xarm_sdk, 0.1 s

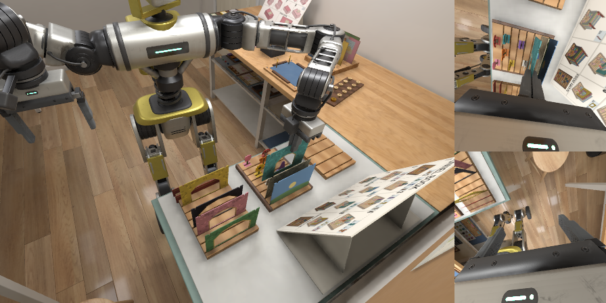R 298 -286 340, 0 0 -100, 0 -100 0, 110. L 421 262 197, 0 0 -100, 99 13 0, 1. Base. Camera 795 -110 700, -62 27 -73, 38 92 2
right.set_servo_cartesian([298.1, -285.6, 339.8, -179.9, -0.1, 0.0])
right.set_gripper_position(850)
left.set_servo_cartesian([421.2, 262.2, 196.8, -179.9, 0.0, 97.3])
left.set_gripper_position(5)
base.move(0.0, 0.0, 0.0)

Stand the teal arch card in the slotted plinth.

right.set_servo_cartesian([298.1, -285.7, 339.7, -179.9, 0.0, 0.0])
left.set_servo_cartesian([421.0, 265.3, 158.2, -179.9, -0.1, 97.3])
left.set_gripper_position(3)
base.move(-0.2, 0.0, 0.0)
